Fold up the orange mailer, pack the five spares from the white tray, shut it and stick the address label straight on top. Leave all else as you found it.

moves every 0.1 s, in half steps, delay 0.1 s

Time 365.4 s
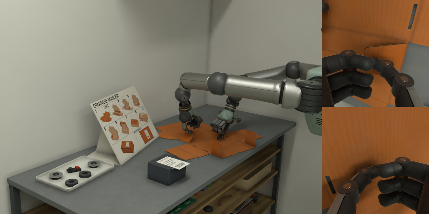C516 R577679745465590474430456444000t500501644i523512609m500511609r477511608e674592767 L541669739524590535425541448000t500500645i523489609m500489608r477489609e558588649

L511528510
L505518504
Rt500472509 L502510501
L502508501t500501501
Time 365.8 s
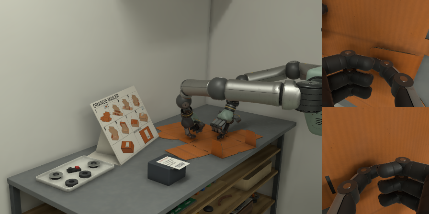C516 R577679745465590474430456444000t500501644i523512609m500511609r477511608e674592767 L544675742528588538426545450000t500498644i523489609m500489608r477489609e559593650

Rt500472509 L502508501500502500500
L504510501t500503502
Lt500504502
L506510502t500505503
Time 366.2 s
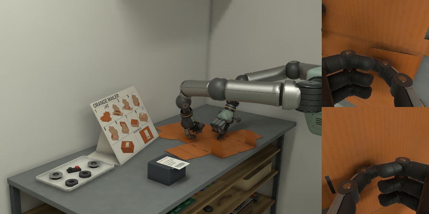C516 R577679745465590474430457444000t500501644i523512609m500511609r477511608e673592767 L543675742528588538426545450000t500496643i523489609m500489608r477489609e559593650

L506512502t500506504
Lt500507504
Rt500472509 Lt500508504
Lt500509505
Lt500510505
Rt500471509 Lt500510505
R508516501 L504500501t500511506
R513498500 L501480498497500501500t500512506
R521472499 L496452494496498505500
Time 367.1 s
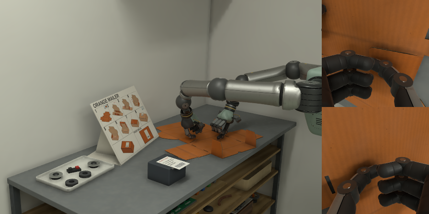C516 R577679745465590474430456444000t500500645i523512609m500511609r477511608e673592767 L544675742528588538426545451000t500498644i523489609m500489608r477489609e559593650

R528442497501500496500 L495420490496498507500e501446492
R536428499503500497500t500482503 L486410477496498507500t500501500
R551430512t500508498 L470422455494498506500t500495497
R567458528501500496500t500518495 L456450435492498506500t500493497
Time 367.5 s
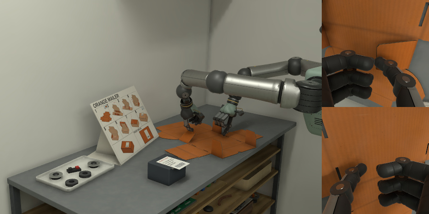C516 R582669745467591475429459444019t500475653i523512609m500511609r477511608e678586770 L541661740524590536425541448001t500507649i523489609m500489608r477489609e557583646

R573482542501500496500t500519495e560480523 L454478426492500506500t500494497
R576496550501500496500t500515495 L457500417491500503500
R581500549t500512496 L462514410489500501500
R580500547501500496500t500508497 L465522413492500498500
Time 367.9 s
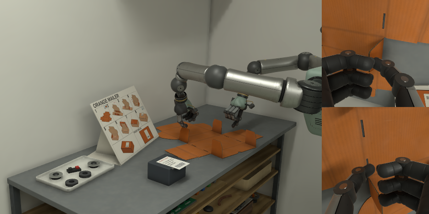C516 R598663753469592476428461443002t500492648i523512609m500511609r477511608e693581776 L531655724520593530424534445000t500501645i523489609m500489608r477489609e554578637

R581500547 L466530411493500496500
R578502546503500499500 L468534412494500494500e491510470
R579506549503500497500 L467534414496500492500e492512472
R571516546 L468532418496500494500e494512479
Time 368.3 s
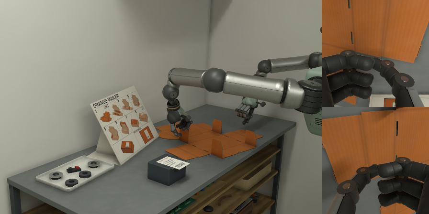C516 R615663764470593477427463443000t500499646i523512609m500511609r477511608e710581779 L522662704523594525425534444000t500500645i523489609m500489608r477489609e551579627

R564532544 L468532418496500494500
R549538537 L472526430497500495500
R534532526 L481520448497500497500
R523520514 L490514467
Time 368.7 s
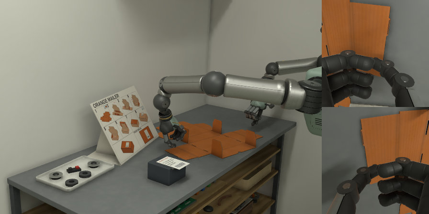C516 R628669774471593478427464443000t500499646i523512609m500511609r477511608e721584780 L515668688527593523426536443000t500500645i523489609m500489608r477489609e550582621

R511508506 L498504487498500499500
Re492494499 L502500494
L503500499500500500500
L503500499
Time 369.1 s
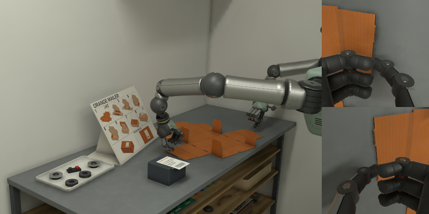C516 R631672776472593478426464443000t500500646i523512609m500511609r477511608e723584780 L513670683528593522427536442000t500500645i523489609m500489608r477489609e550582621

hold
R501508498 L504506499
R499524497499500502500 L506524500501500498500
R499536496 L506536500
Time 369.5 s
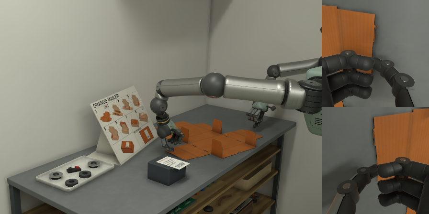C516 R631673775472593478426464443000t500500646i523512609m500511609r477511608e723584780 L513671683528593522427536442000t500500645i523489609m500489608r477489609e550583621

R499538497497500501500 L506538502503500499500
R494528494 L509528505
R486510485 L517510507
R485504482 L522502511
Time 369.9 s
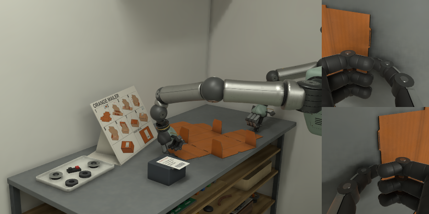C516 R630680775471593477427463443000t500501645i523512609m500511609r477511608e721588780 L514678684529593523427538443000t500499644i523489609m500489608r477489609e550587621

R484502484t500498501 L519502512t500502502
R483502486 L519502512
R487506487499498502500
Lt500496499
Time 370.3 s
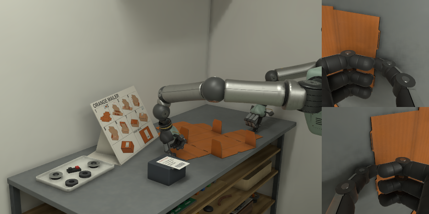C516 R628679773471593477426463443000t500497646i523512609m500511609r477511608e719588780 L516677686528593523427537442000t500504646i523489609m500489608r477489609e550587620

Lt500495499
Rt500504499 Lt500494498
R491506489t500505499 L514508509t500493498
R491502489 L514504509
R492496487t500506499 L514498509t500492497
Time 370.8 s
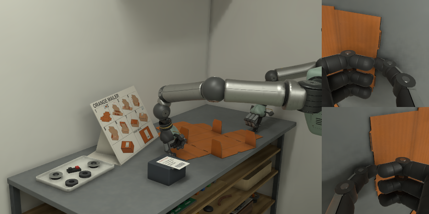C516 R628679773471593478427463443000t500496646i523512609m500511609r477511608e719588780 L517677686528593523427536442000t500504647i523489609m500489608r477489609e550587620

R492492487t500507498 L512492508t500491497
R494486487t500509497 L512484508501502498500t500489496
R494478487500500500500t500511496 L514476509500502500500t500488495
R491466489503500499500 L516468509499502502500
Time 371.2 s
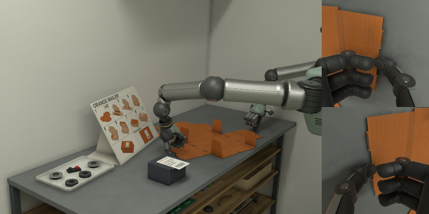C516 R628677772471593478426464443001t500492649i523512609m500511609r477511608e719588780 L517675686528593522427536442000t500507648i523489609m500489608r477489609e550586620

R486460485503500497500t500513495 L520462511497502503500t500486494
R479458481504500495500t500515494e463470497 L524460516496500505500t500485493
R474460477504498495500t500516493 L529460522496500505500t500484493
R466460470504498495500t500518492 L535464528496502505500t500483492e505474512
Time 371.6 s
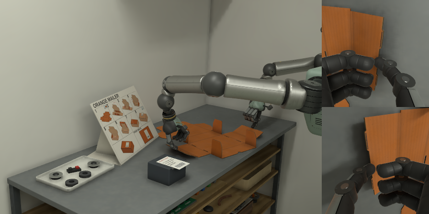C516 R626669771476595481424470442003t500491650i523512609m500511609r477511608e716583780 L519667688524595519425531441000t500506649i523489609m500489608r477489609e550581619

R459466464504498495500t500519491 L541468534496502505500t500483492e506468514
R464480467503498497500t500520490 L538482531497502503500t500484491e505478516
R480500479t500517490 Lt500489493e503492511
Rt500502498 L506500502t500502500
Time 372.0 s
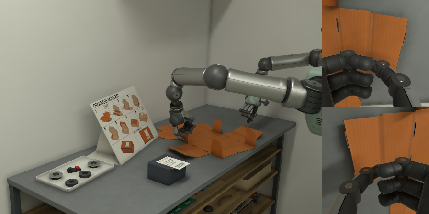C516 R619663765480597484424475440000t500507642i523512609m500511609r477511608e706577778 L526661693520597516423525441000t500491641i523489609m500489608r477489609e551575620

Rt500493503 Lt500508504
Rt500491505 Lt500510505
Rt500493504 L503496499
Rt500496502 Lt500504502
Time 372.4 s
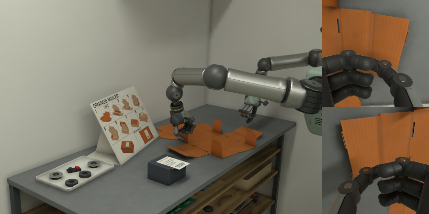C516 R619663765480597484424474440000t500503643i523512609m500511609r477511608e706577778 L526661693520597516424526441000t500497643i523489609m500489608r477489609e551574620

R501500503
hold
R503498499
hold
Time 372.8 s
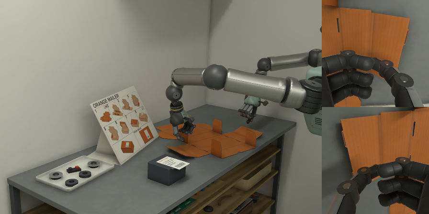C516 R619663766480597484424474440000t500501645i523512609m500511609r477511608e706577778 L526661693521597516424526441000t500499644i523489609m500489608r477489609e551574620

hold
R510488503 L496486494
R520480509500502500500 L487478489
R535492522499502502500 L472492476501500498500
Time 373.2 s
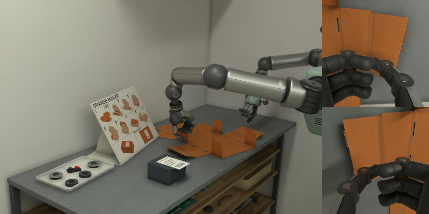C516 R620662766480597484424474441000t500501645i523512609m500511609r477511608e707577778 L525659693521597516424526441000t500499645i523489609m500489608r477489609e551574620

R546516532497500503500 L459516464503500497500
R548542534497500503500 L457542463503500497500
R539560529497500503500 L466558470503500497500
R518570514497500503500 L486570485
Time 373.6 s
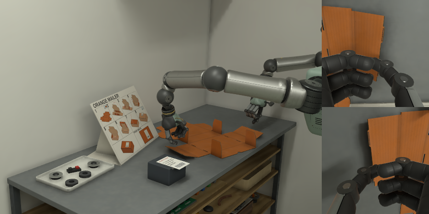C516 R629667773478596483424472442000t500501645i523512609m500511609r477511608e716579780 L516665686523596518424529441000t500499645i523489609m500489608r477489609e551576620

R502570501499500504500 L501570496503500499500
R487542487499500504500 L516542509
R481508481 L523508514
R484484484 L521484513500500500500
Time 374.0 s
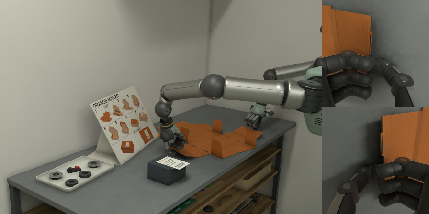C516 R628679772475595481425469442000t500501645i523512609m500511609r477511608e717587780 L517677687524595519425531442000t500499645i523489609m500489608r477489609e550584621

R489472488e485482500 L517472507
R487466487 L517466512
R482466484 L520466515
R476468477 L528468517501500498500
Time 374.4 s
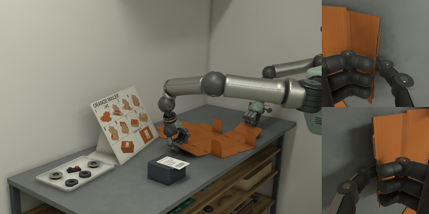C516 R625673769475595481425469442000t500500645i523512609m500511609r477511608e715584780 L520671689524595519425531442000t500500645i523489609m500489608r477489609e550581620

R469468473499500502500 L534468524503500497500
R462472469497500503500 L541472530503500497500
R457478463497500503500 L546480532503500497500
R453490462496500505500 L551490537504500495500
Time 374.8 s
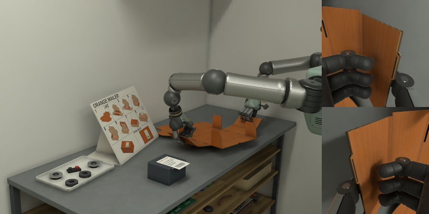C516 R617667764474594480425467442000t500500645i523512609m500511609r477511608e709582779 L528665695526594520425533442000t500500645i523489609m500489608r477489609e550579619

R452502459495500509500 L553500538504500493500
R452516461493500510500t500501500 L553514538507500492500t500499500e501516515
R458524468493500508500 L546524534507500492500e501520515
R476516477e477512493 L529518520e498516512
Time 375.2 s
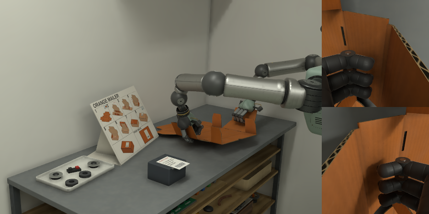C516 R607669756469592476427460444000t500499646i523512609m500511609r477511608e702584779 L539667703531592524427539444000t500501646i523489609m500489608r477489609e550581620

R493504489499500504500e490500497 L513504506503500497500e502506507
Rt500507497 Lt500493497e502502507
R499496496
Rt500509496 L504498501t500491496
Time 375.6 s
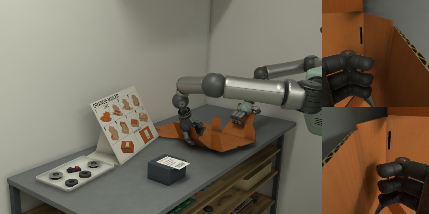C516 R605670754467591475428459445000t500494648i523512609m500511609r477511608e701586778 L541668705533591525428541444000t500506648i523489609m500489608r477489609e550583621

R499498497t500510495 Lt500490495
R504508501497498503500t500511495 L499508497503502497500t500489495
R510518507493498508500t500512494 L492520491506500494500t500488494
R518524514492498512500t500513494 L486526485509500490500t500488494
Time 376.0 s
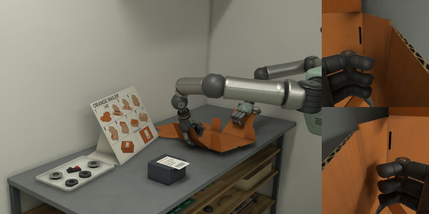C516 R605672754466590474428457445000t500496647i523512609m500511609r477511608e701586778 L540670704534590526429543445000t500504647i523489609m500489608r477489609e550583621

R522524517492498512500t500512494 L483522482510500489500t500490494
R529516522489500513500t500510494 L474516475511500487500t500492495
R536506526489500513500t500506496 L467504472513500487500
R541494528489498513500t500499501 L466492470510498489500t500503502
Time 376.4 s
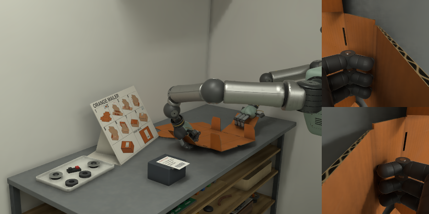C516 R610676759457584467433446448000t500507641i523512609m500511609r477511608e711592780 L535674700543584533434554448000t500494641i523488609m500489608r477489609e549588619

R541484530489500513500t500497502i500499499 L464484467508498488500i500501499
R541478530493500510500t500496502 L464478467507500490500t500505503
R537474529493500510500t500496502i500498499m500499499 L467472472509500492500t500504502
R534472526493500508500t500495502 L470470476507500492500t500504502
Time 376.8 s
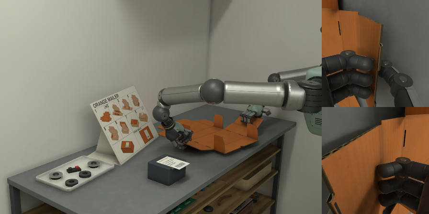C516 R618672765450578462439437452000t500503644i523512608m500512609r477511608e724594780 L527670694549578539439563452000t500498644i523489608m500489608r477489609e550588619

R531474521494500506500 L476474477504500493500t500502501
R521482513496500505500t500497501 L486482485503500497500
L496494492
hold
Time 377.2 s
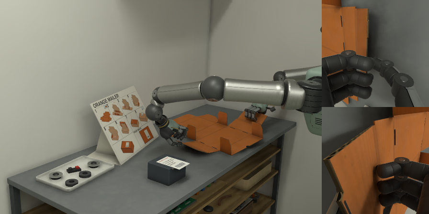C516 R623668769447574459441433454000t500498646i523511608m500511608r477511608e732593779 L522666691552575541441567454000t500500645i523489608m500489608r477489609e550586622

Rt500501500
hold
Rt500502499
Rt500502499 L505498497
Rt500503498 L505496497
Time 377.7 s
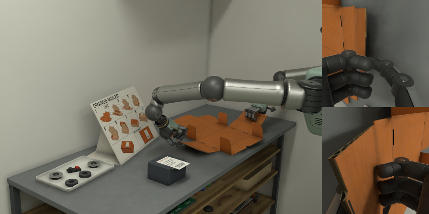C516 R623668769447574459441433454000t500498646i523511608m500511608r477511608e733593779 L522666691552575541441567454000t500500645i523489608m500489608r477489609e550586623

hold
hold
Rt500503499
Rt500503499
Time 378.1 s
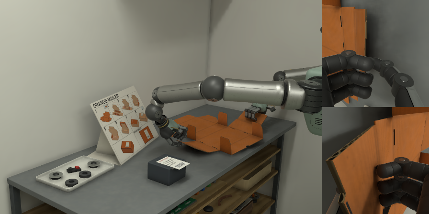C516 R623668769447574459441433454000t500499645i523511608m500511608r477511608e733593779 L522666690552575541441567454000t500500645i523489608m500489608r477489609e550586622

R501500498 L504500499
R499512497500498500500r500500501 L507502498
R499528497501496498500e479504501 L507502498501500498500
R499536496501496498500e475506505 L505504497
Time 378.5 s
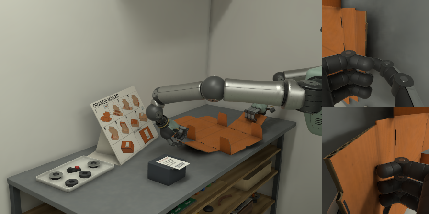C516 R623670768448575459442433454000t500500645i523511608m500511608r477511608e732594779 L523666690553574541441567454000t500500645i523489608m500489608r477489609e550586622

R497534497t500502499 L506504500502498501500
R503530503503498499500 L509504499
R513522511503498497500r500500499 L509506497500498500500
R522508517503498497500 L509506499501498498500
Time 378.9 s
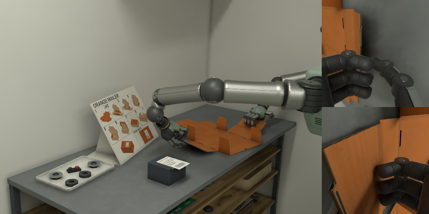C516 R623678769450576458442435451000t500501645i523511608m500511608r477511609e728595780 L524668691552574542442567454000t500500645i523489608m500489608r477489609e550587620

R527496526503500497500 L509506499
R529482528t500499500 L509506499
R529476528500500500500 L509506499500498500500
R531478529497500501500 L507504498
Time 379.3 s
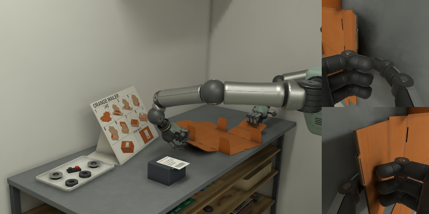C516 R628677775451577459441436450000t500501644i523511608m500511608r477511608e731594779 L525670691553573543443568453000t500500645i523489608m500489608r477489609e549589618

R529480528497500503500t500499501 L507502498
R527490528496500507500 L507502498502498501500
R526498525494500506500 L504502499
R517502514496498505500
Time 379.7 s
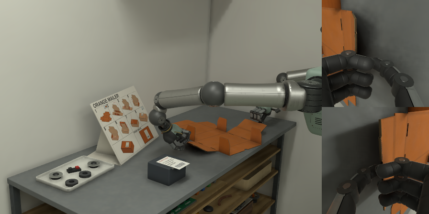C516 R634674781448574457443433452000t500500645i523511608m500511608r477511608e736593779 L526671690552573544444568453000t500500645i523489608m500489608r477489609e549590616

L503500499
R500500500500500500500
hold
hold
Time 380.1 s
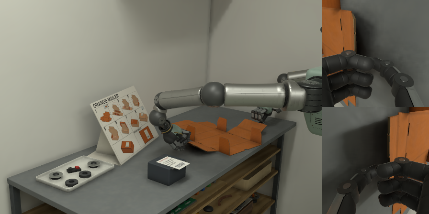C516 R635674783448573456444432453000t500500645i523511608m500511608r477511608e737593778 L526671691552573544444568453000t500500645i523489608m500489608r477489609e549590615

hold
hold
R501498496
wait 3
R502504501 L508504507501500498500
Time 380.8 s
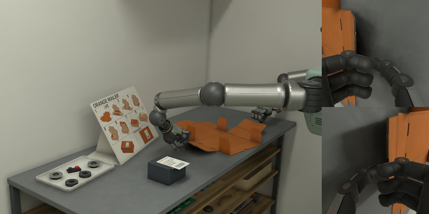C516 R635674782448573456444432453000t500500645i523511608m500511608r477511608e737593778 L526671691552573544444568453000t500500645i523489608m500489608r477489609e549590615

R502512501497502501500 L515510513
R502514501 L516512516501502498500
R500512500499500502500 L514510515
R492510493 L517510514
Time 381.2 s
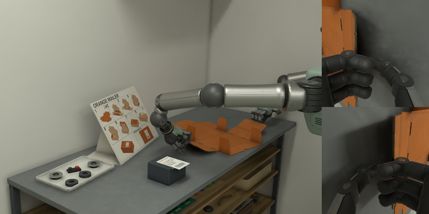C516 R635676783447572456444431454000t500500645i523511608m500511608r477511608e736595778 L528673693553572544444569454000t500500645i523489608m500489608r477489609e549592617

R486508485 L519510512
R483504482 L517510512
R483500482503500497500 L516508509499500504500
R486492485510500489500e475482505 L514498509492500512500i500500501
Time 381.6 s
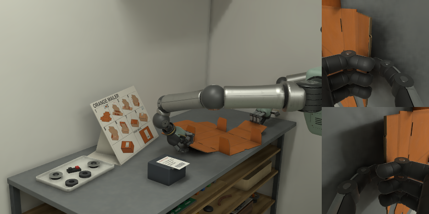C516 R633678781447572455445431454000t500500645i523511608m500511608r477511608e735596779 L531675696553572544444569454000t500500645i523489608m500489608r477489609e549594617

R489482488514500483500i500501500r500500501 L512486508486500517500
R496484494510500489500 L508486502490500511500
R501494498
hold
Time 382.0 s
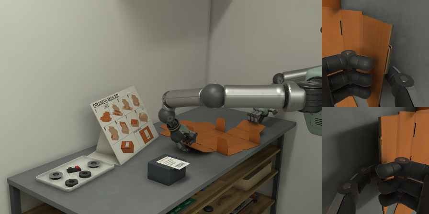C516 R630676779453579461439439449000t500500645i523511608m500511608r477511608e731592779 L533674698547580539439560449000t500500645i523489609m500489608r477489609e549592615

L503498499
R503498499503500499500 L501496498
R507492504506500496500 L489494490496500505500
R515486511507502490500 L479490481493500508500
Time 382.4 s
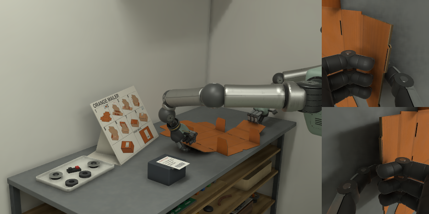C516 R631676779454581462438441448000t500500645i523511608m500511608r477511608e731592779 L533674698546580538438560449000t500500645i523489609m500489608r477489609e549592615

R519484512511502487500 L472486476493500510500
R519480512513500485500 L469484478490500511500
R514476509514500483500 L473480481487502515500
R507474504514500483500 L480474485486502517500
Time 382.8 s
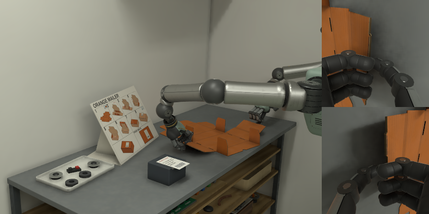C516 R634673782462587470433452444000t500500645i523511608m500511608r477511608e730588780 L526672693539586532434551445000t500500645i523489609m500489608r477489609e549588616

R504474501511500485500 L490470491486500518500
R503478499511500487500 L499472496486500517500e503466509
R501486496 L503480499493500510500
L503492499497500503500
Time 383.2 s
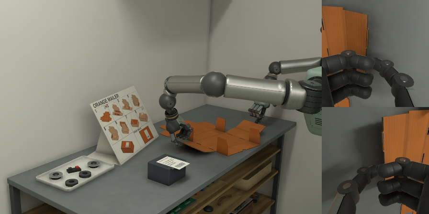C516 R635668783472593477428463441000t500500645i523511608m500511608r477511608e726583780 L524666692528593523428537441000t500500645i523489609m500489608r477489609e550581617

hold
hold
hold
hold
R496502492 L510498501
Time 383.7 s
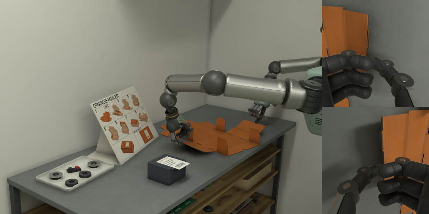C516 R635668783472593477428464441000t500500645i523511608m500511608r477511608e725582780 L524666691528593523428536441000t500500645i523489609m500489608r477489609e550580618

R490504486 L517498506
R488502486 L517498507
R489494488501500498500 L514494509
R486476485504500495500 L519480512496500505500
